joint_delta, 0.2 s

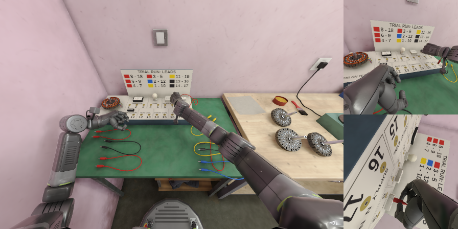R joints 55 6 -59 57 -12 -41 -8, 723 -61 955, 75 -52 -42, 57 82 0, 1, tips 18 34 107, 19 56 108, 7 45 64, -10 43 56, -22 42 51. L joints 13 28 7 111 59 -79 28, 463 232 991, 2 -67 -74, -100 -3 0, 11, tips 18 -28 106, 18 -66 108, 6 -43 74, -10 -40 66, -21 -39 60. Torso joints 362. Base. Head 0 45. Camera 76 2 1457, 70 0 -71, 0 -100 0

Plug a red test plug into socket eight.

R505497503490538501485499t500504499i501496498m500500500r499500500l501499500 Lt500500500i500500500m500500500r500500500l500500500 B500500500 E500500
